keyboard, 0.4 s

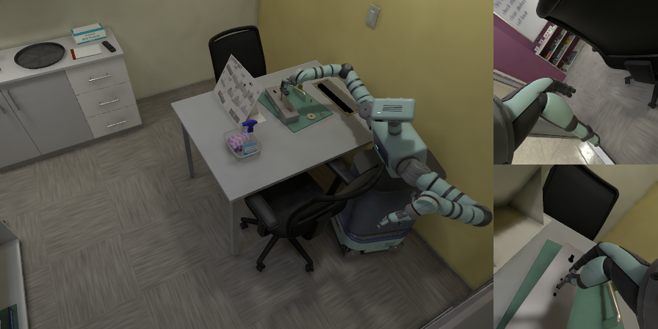R 253 1301 1765, -25 97 -6, -30 -2 95, 0, tips 12 31 105, 13 48 106, 5 37 55. L 649 1265 762, 0 100 0, 99 0 16, 81, tips 13 10 103, 18 -89 104, 3 -89 105. Base. Camera 1440, 2 75 66, 100 -2 0

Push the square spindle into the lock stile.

R> f6
